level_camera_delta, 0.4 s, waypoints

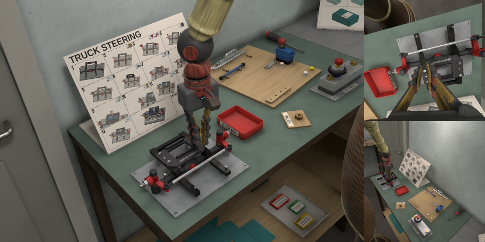R 3 664 778, 0 100 0, -88 0 -47, 13. Base. Camera 1621, -4 61 79, 100 7 0

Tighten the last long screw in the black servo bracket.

R503500503500425500495 B500500500
